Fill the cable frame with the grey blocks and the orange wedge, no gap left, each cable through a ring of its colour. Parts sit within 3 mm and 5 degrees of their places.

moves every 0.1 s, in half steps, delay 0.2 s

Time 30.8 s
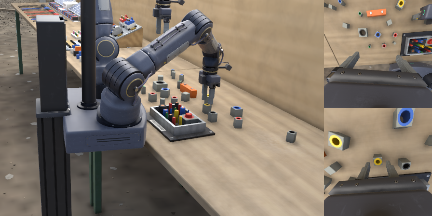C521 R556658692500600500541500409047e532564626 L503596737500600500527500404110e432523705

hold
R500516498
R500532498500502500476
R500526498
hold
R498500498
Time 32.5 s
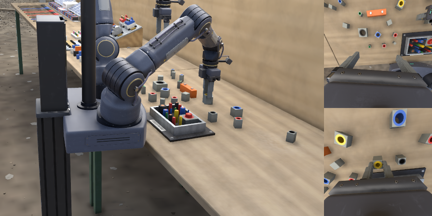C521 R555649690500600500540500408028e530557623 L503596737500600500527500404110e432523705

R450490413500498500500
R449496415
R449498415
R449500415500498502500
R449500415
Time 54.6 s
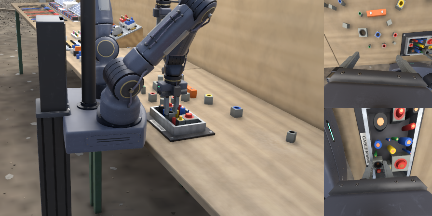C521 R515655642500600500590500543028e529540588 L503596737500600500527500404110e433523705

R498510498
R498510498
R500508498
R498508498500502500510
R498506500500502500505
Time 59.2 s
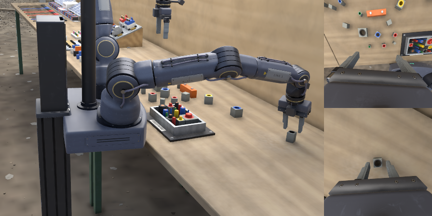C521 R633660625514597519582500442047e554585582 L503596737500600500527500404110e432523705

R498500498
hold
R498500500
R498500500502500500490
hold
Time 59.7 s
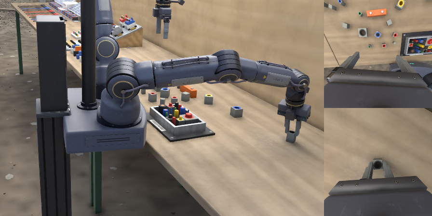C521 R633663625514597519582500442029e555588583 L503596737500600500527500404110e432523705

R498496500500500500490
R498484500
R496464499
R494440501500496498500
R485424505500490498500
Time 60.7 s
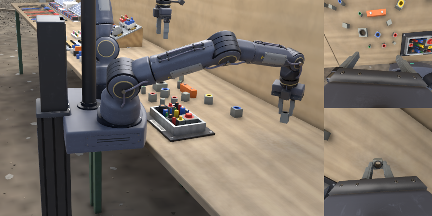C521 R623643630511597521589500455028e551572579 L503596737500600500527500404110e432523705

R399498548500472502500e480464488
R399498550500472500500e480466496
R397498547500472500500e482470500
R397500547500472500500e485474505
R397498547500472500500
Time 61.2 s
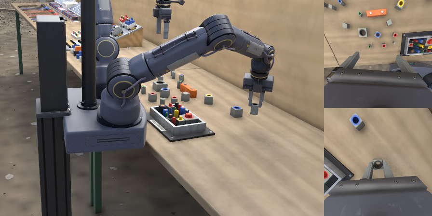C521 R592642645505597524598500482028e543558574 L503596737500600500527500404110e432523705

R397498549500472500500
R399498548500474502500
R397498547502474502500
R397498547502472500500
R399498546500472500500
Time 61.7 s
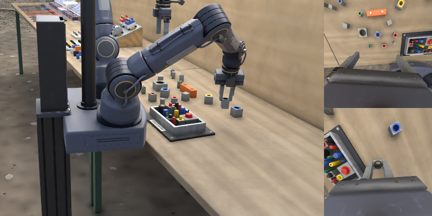C521 R567642657499597524600500505028e540552578 L503596737500600500527500404110e432523705

R399498548500472500500
R399500548500472500500
R399500546500474500500e496500542
R408500541500476500500
R420502535500480502500
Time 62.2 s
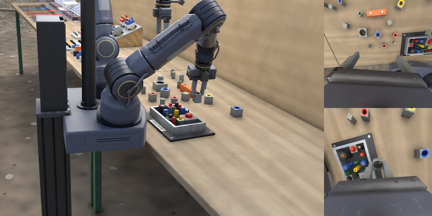C521 R540642670493597523595500531028e537549587 L503596737500600500527500404110e432523705

R437504529502488502500
R458508518502496500500
R474512509
R490512500
R498506498
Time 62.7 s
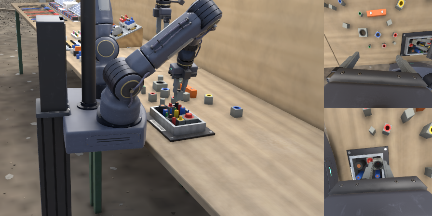C521 R523644679490597522591500542028e535549597 L503596737500600500527500404110e433523705

hold
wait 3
R498500498500498500500
R498504498
R498508498498498500500
R499508496
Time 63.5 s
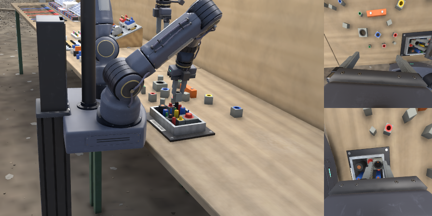C521 R522646679490597522590500543028e535549598 L503596737500600500527500404110e433523705

R498508498500500498500
R498510498
R498508498
R498508498
R498508498
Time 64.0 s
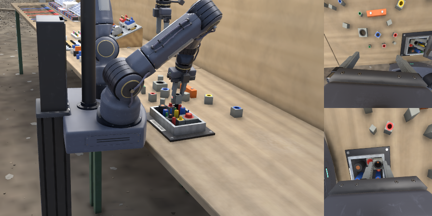C521 R522649679490597521590500543028e536550600 L503596737500600500527500404110e433523705

R498508498
R498508498
R498508498
R498508498
R498508498
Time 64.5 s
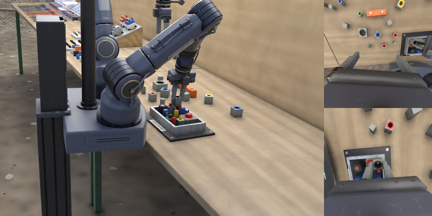C521 R522651679490597521590500543028e536551601 L503596737500600500527500404110e433523705

R498508498
R498508498
R498506498500500500510
R498504498500500500505
hold
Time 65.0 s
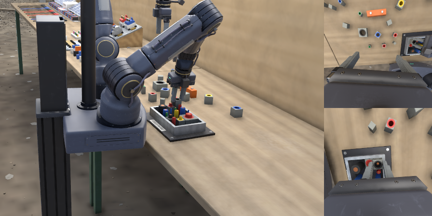C521 R522653679490597521590500543028e537552602 L503596737500600500527500404110e433523705

R498500498
hold
hold
hold
hold
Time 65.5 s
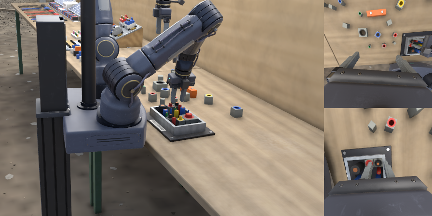C521 R522654679490597521590500543033e537553602 L503596737500600500527500404110e433523705

R500488498500504500500 L509510496500502500460
R500474498500508500500 L520526492500504500460
R499458496498514502500 L535544488500506500460
R497446493497522504500 L545558486500508500500
R500432492498530502500 L556570484500510500500
R503424486496534501500 L564580484500512498460
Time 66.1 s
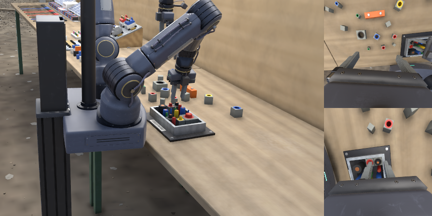C521 R522649678491597521593501538033e535550600 L507602736500600500524500403110e438523706

R502420478495536503500 L569584483500514498500
R501422474495536503500e467462459 L569584483500514498500
R503426466495536503500 L569582481500512498500
R504430458495536503500 L569584481502512498500
R505442444495536503500 L569584483502512498500
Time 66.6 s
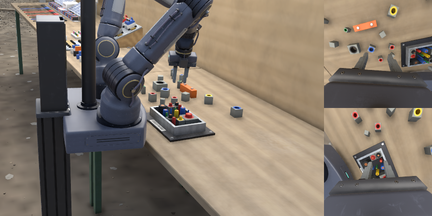C521 R523627673496598520600504504033e524536589 L527626732499600499512499401058e466527711

R505458434495536503500 L568580485500512498500
R507476424495536503500 L575570482500514498500
R508492418495536503500 L581554479500514498500
R508498416495536503500 L583536480500510498500
R508498418495536503500 L575526480500508498500
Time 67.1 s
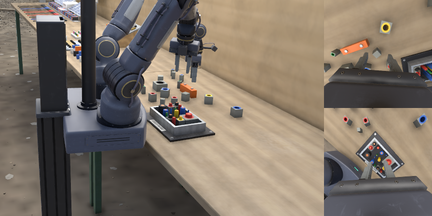C521 R525616656499599517595506469033e511528574 L547648728499600500500500400058e490540713

R507500420495534503500 L554524486500506498500
R508500418495534503500 L534528490500504498500
R508498418495536503500 L517522495
R506498416495538503500 L506514499
R505500420496534501500 L498504500
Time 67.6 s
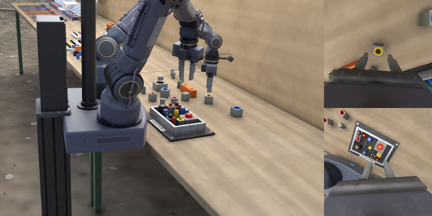C521 R528616636501599513581507442033e500525563 L562655724500600500494500400058e500549712

R508500418496534501500
R508500416495536503500
R506498416495536503500
R505498420493534503500 L498500500
R505500420493536503500
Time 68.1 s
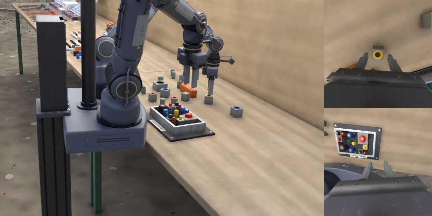C521 R530616611502600509553506416033e480523553 L563657724500600500494500400058e502550712

R508500418495536503500
R508498418495536503500
R506498416495536503500
R505500420494536501500
R506500426494532501500
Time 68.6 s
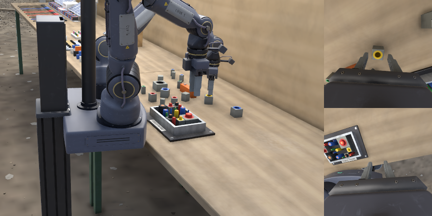C521 R533616589501600504522503402033e470523552 L563658724500600500494500400058e502551712

R504498436496526501500
R504498446498518502500
R502498456
R502500470
R500500482
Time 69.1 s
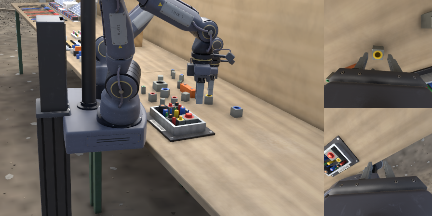C521 R535616572500600501498501400033e466522553 L563658724500600500494500400058e502551712

hold
hold
hold
R498498500
L498502500
R498498500500502500500 L500518500
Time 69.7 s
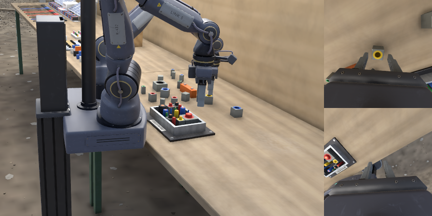C521 R535616568500600500498500400033e466522554 L563658724500600500494500400058e502551712

L500532500500502502475
L500524502
hold
hold
L496498499
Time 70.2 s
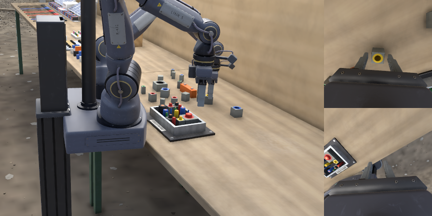C521 R535616568500600500497500400033e466522554 L563663724499600500493500400058e504554713

L498500500500500500479
hold
hold
L498498500500500498490
L498484500
L498468500500500500500
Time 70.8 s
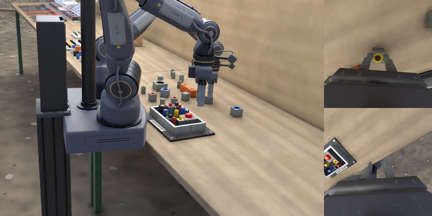C521 R535616568500600500497500400033e466522554 L563663724499600500493500400038e504554713

L496446497500504500500
L493432493500508500500
L483426474500520500500
L470434453500530500500
L460454435500534500500
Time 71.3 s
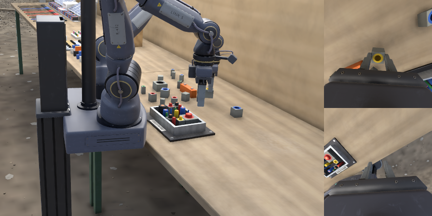C521 R535616568500600500497500400033e466522554 L562650723500600500488500401038e497545711

L454476424500534502500
L452490419500534502500
L451496417500534500500
L449498417500534500500
L449498417500534500500
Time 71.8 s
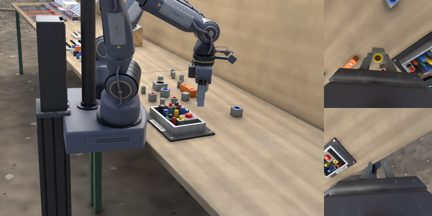C521 R535616568500600500497500400033e466522554 L551642704500600500458500409038e488535706

L452498419500534500500
L452500421500534500500
L451500419498534500500
L450498421498532502500
L451498419500532502500
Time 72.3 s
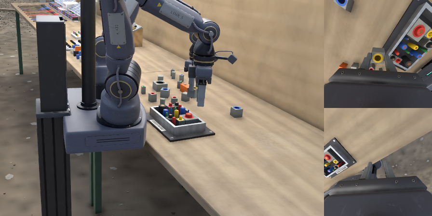C521 R535616568500600500497500400033e466522554 L538642681500600501431501428038e483530700

L451498419500534500500
L457500428500530500500
L461504437500526500500
L469508451498516500500
L476510465498508500500
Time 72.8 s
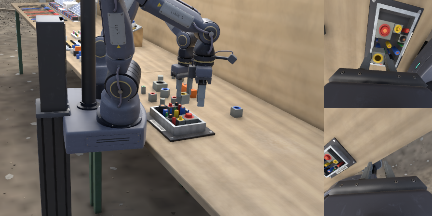C521 R535616568500600500497500400033e466522554 L527642662500600501414500450038e482528694

L485512481
L495512495
L498506500500500500500
hold
hold
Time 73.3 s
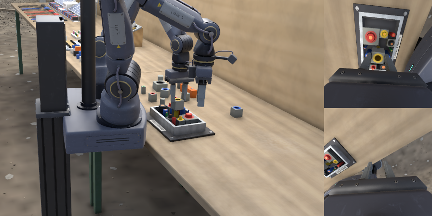C521 R535616568500600500497500400033e466522554 L522645653500600500410500457038e484529690

hold
hold
hold
hold
L497500504
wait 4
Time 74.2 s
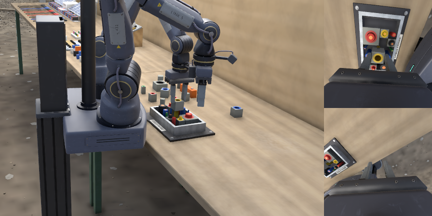C521 R535616568500600500497500400033e466522554 L522646654500600500410500457038e484529690

L496500501
L494504501
L496508501
L496510501
L498508502
L498508502
L498510502
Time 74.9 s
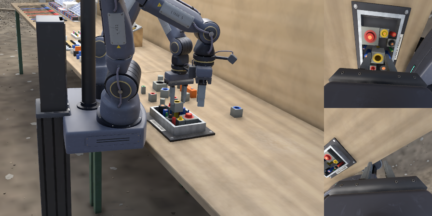C521 R535616568500600500497500400033e466522554 L521648654500600500410500457038e485529690

L498510502
L498510502
L498508502
L498508502
L498508502
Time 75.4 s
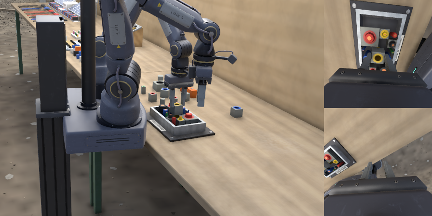C521 R535616568500600500497500400033e466522554 L522651654500600500410500457038e488531689

L498510502
L498510502
L497510504
L497508504
L497508504
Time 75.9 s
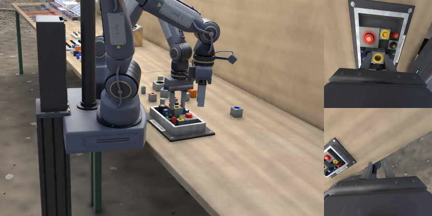C521 R535616568500600500497500400033e466522554 L522653654500600500410500457038e489531688

L497510504
L497510504
L497510504
L497510504
L497510504502500500500
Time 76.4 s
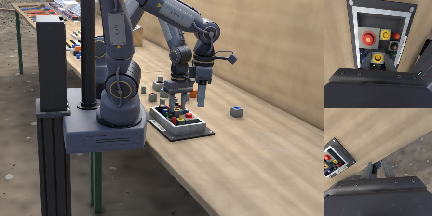C521 R535616567500600500497500400033e466522554 L522656654500600500410500457038e492533686

L497510504
L497510504
L497510504
L497508504500500500510
L497504504500500500505
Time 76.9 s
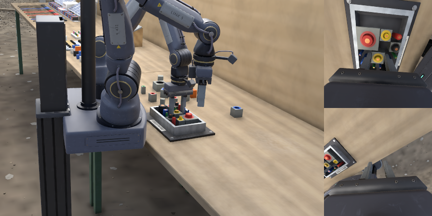C521 R535616568500600500497500400033e466522554 L522659654500600500410500457038e494534685

L497502504
hold
hold
hold
hold
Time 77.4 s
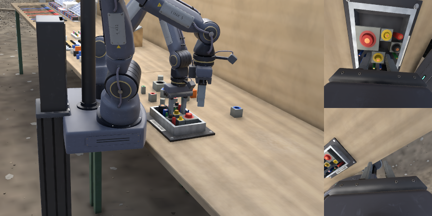C521 R535616568500600500497500400033e466522554 L521660654500600500410500457043e495535685

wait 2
L498490500
L498480500
L498468502
L494462509500500500504
L485464534500498500500
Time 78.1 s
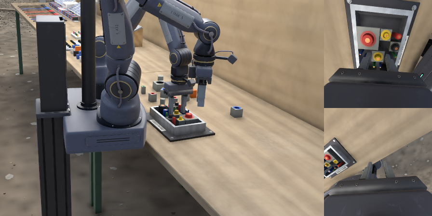C521 R535616568500600500497500400033e466522554 L521657654500600500410500457043e493534685

L474470562
L468480581500496500500
L464490589500496500500
L462496592500496500500
L462498592500496500500
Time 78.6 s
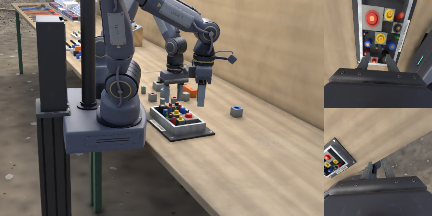C521 R535616568500600500497500400033e466522554 L516650668500600500411500455047e482528696

L464498589502496500500
L464500589502496500500
L464500591500496500500
L464500591500494500500
L462500592
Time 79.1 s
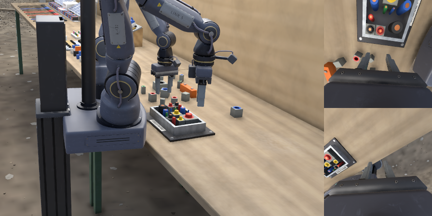C521 R535616568500600500497500400033e466522554 L506650695500600500412500452047e464526709

L465504587502496500500
L471512578502496500500
L475522566
L481526547500498500500
L486526528
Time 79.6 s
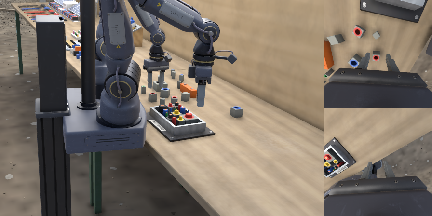C521 R535616568500600500497500400033e466522554 L497652716500600500414500448047e456526713

L493522513
L497514504
hold
L498500500
hold
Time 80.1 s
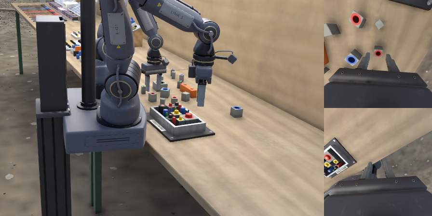C521 R535616568500600500497500400033e466522554 L495658722500600500415500448047e460529717

hold
L498518498
L499536496500498500476
L500528498
hold
L498500500502500498500
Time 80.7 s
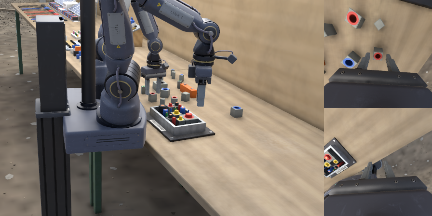C521 R535616568500600500497500400033e466522554 L495663721500600500415499447047e465531719

hold
L498498500500500500482
L498498500
hold
L498496500500500500490
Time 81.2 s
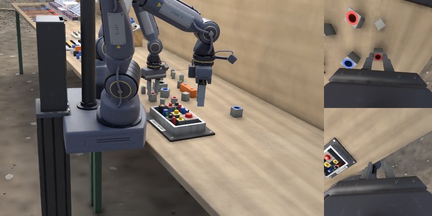C521 R535616568500600500497500400033e466522554 L495663722500600500415500447028e466532719

L498484500
L498466498
L499444496
L504428489500502500500
L519426467500504500500
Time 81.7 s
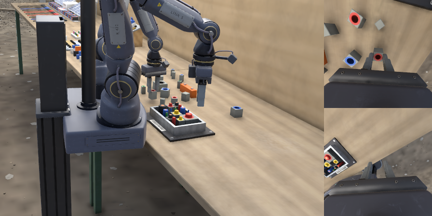C521 R535616568500600500497500400033e466522554 L495656721500600500415500447028e459528716

L534438441500504500500
L546460421500506500500
L552482412498506500500
L554494411498506500500
L552500410498506500500
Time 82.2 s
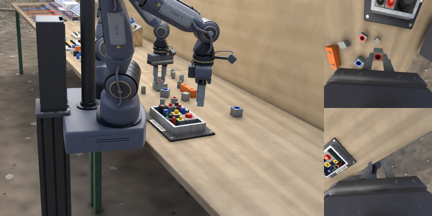C521 R535616568500600500497500400033e466522554 L505642705500600501413500451028e454525710

L552500410500506500500
L552500410500504500500
L546502419498504498500
L538504430498504498500
L531506445
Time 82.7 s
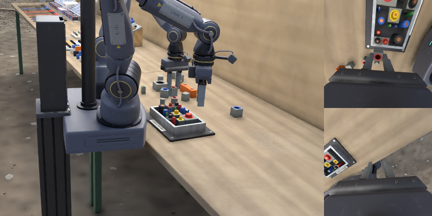C521 R535616568500600500497500400033e466522554 L520643681500600501411500455028e472527705

L522510461500502500500
L510512480
L502512492
L498506500
hold
